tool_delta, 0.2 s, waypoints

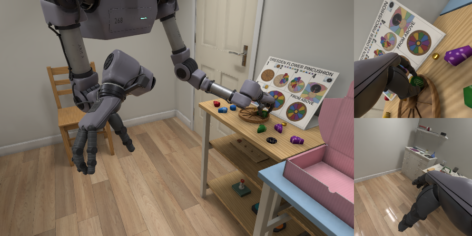R -154 312 424, 21 93 -29, -61 -10 -79, 96, tips 15 -12 123, 26 105 124, 5 106 125, -16 106 122, -40 102 103. L 446 516 1074, 10 93 36, -91 23 -34, 14, tips 15 -26 125, 22 -66 126, 5 -45 63, -12 -43 56, -28 -40 51. Base. Camera 566, -1 45 89, 100 1 0

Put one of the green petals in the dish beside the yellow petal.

R500500500 L503501509500500500501t500501500i500499500m500500500r500500500l500501500 B500500500
